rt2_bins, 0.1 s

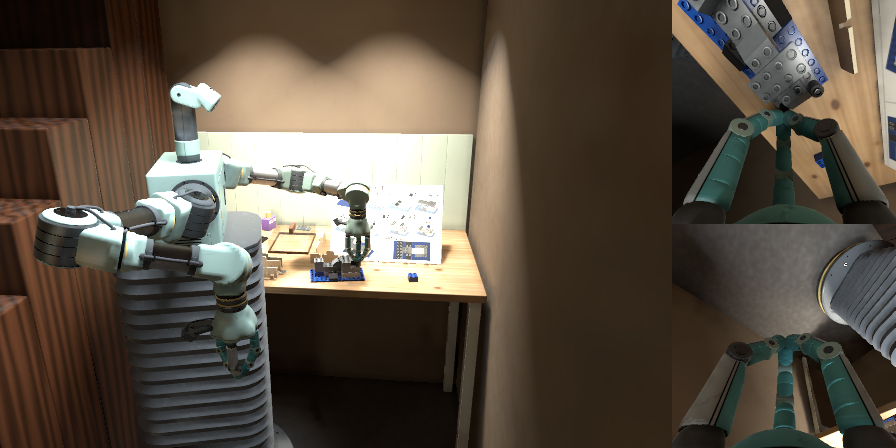R 148 -519 169, 1 0 -100, 14 99 0, 0, tips 0 -6 146, 7 5 146, -6 5 146. L 530 202 81, 1 -1 -100, 24 97 0, 0, tips 0 6 147, 6 -4 147, -6 -4 147. Base. Camera 226 -1427 810, 13 93 -34, 99 -14 -1

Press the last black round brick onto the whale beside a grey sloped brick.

0 128 128 128 128 128 128 255 128 128 128 128 128 128 128 128 128 128 128 127 128 128 128 241 128 130 129 130 127 130 126 127 130 128 128 128
